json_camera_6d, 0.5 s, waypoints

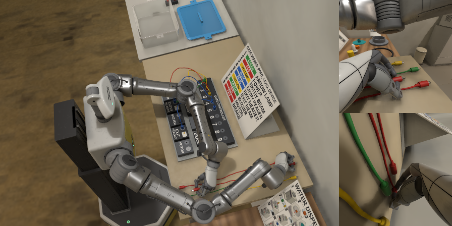R 611 252 1637, 84 22 50, -8 -86 50, 1, tips 18 39 122, 19 64 123, 7 48 68, -11 47 60. L 134 379 1629, -52 60 61, -20 -78 60, 8, tips 17 -34 122, 18 -68 124, 7 -47 80, -11 -44 71. Base. Camera 2399, -13 -55 -83
{"right": {"position": [0.611, 0.252, 1.637], "rotation": [-0.541, 0.462, 0.703, -0.080, -0.860, 0.504], "gripper": 0.001, "thumb": [0.018, 0.039, 0.122], "index": [0.019, 0.064, 0.123], "middle": [0.007, 0.048, 0.068], "ring": [-0.011, 0.047, 0.060]}, "left": {"position": [0.134, 0.379, 1.629], "rotation": [-0.829, -0.189, -0.527, -0.203, -0.776, 0.597], "gripper": 0.008, "thumb": [0.017, -0.034, 0.122], "index": [0.018, -0.068, 0.124], "middle": [0.007, -0.047, 0.080], "ring": [-0.011, -0.044, 0.071]}, "base": [0.000, 0.000, 0.000]}

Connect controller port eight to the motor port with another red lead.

{"right": {"position": [0.612, 0.253, 1.638], "rotation": [-0.541, 0.462, 0.703, -0.079, -0.860, 0.504], "gripper": 0.000, "thumb": [0.020, 0.062, 0.112], "index": [0.024, 0.041, 0.110], "middle": [0.007, 0.048, 0.068], "ring": [-0.011, 0.047, 0.060]}, "left": {"position": [0.133, 0.375, 1.630], "rotation": [-0.823, -0.169, -0.542, -0.234, -0.768, 0.596], "gripper": 0.006, "thumb": [0.017, -0.035, 0.122], "index": [0.018, -0.066, 0.124], "middle": [0.006, -0.047, 0.080], "ring": [-0.011, -0.043, 0.071]}, "base": [0.000, 0.000, 0.000]}
